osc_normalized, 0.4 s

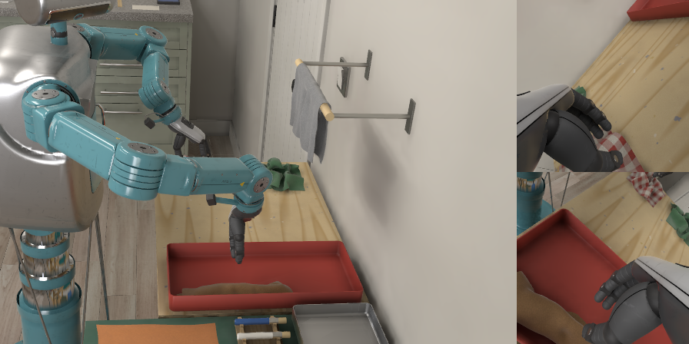R 468 -319 99, 0 -36 -93, 3 93 -36, 32, tips 15 23 125, 21 70 125, 4 71 126. L 386 144 93, 0 0 -100, -99 16 0, 29, tips 15 -25 124, 21 -69 125, 4 -69 125. Base. Camera 262 -1662 1019, 15 87 -46, 99 -14 8

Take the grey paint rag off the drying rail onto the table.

[-0.006, 0.072, 0.163, 0.130, -0.002, -0.053, 0.33, 0.000, 0.000, 0.000, 0.000, 0.000, 0.000, 0.000, 0.000, 0.000, 0.000, 0.000, 0.000, 0.000, 0.000, 0.000, 0.39, 0.000, 0.000, 0.000, 0.000, 0.000, 0.000, 0.000, 0.000, 0.000, 0.000, 0.000, 0.000]
